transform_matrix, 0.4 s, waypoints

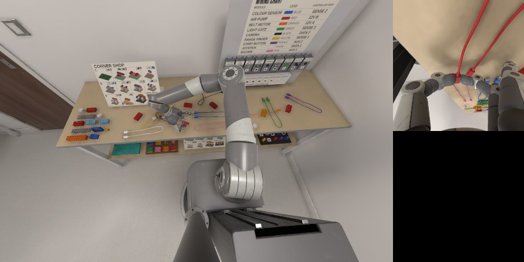R 478 209 30, -3 -44 -90, 98 -21 7, 6, tips 0 -17 157, 30 106 172, 0 12 159, -30 96 176. Base. Head -4 62. Camera 5 152 823, 47 -3 -88, -7 -100 0
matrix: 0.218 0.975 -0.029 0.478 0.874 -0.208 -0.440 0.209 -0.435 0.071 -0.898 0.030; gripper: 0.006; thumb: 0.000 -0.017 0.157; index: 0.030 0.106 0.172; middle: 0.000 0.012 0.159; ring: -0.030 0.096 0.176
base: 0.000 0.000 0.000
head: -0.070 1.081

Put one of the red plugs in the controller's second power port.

matrix: 0.214 0.976 -0.037 0.478 0.874 -0.208 -0.440 0.209 -0.437 0.062 -0.897 0.050; gripper: 0.000; thumb: 0.000 -0.010 0.153; index: 0.030 0.106 0.171; middle: 0.000 0.001 0.154; ring: -0.030 0.092 0.178
head: -0.068 1.081
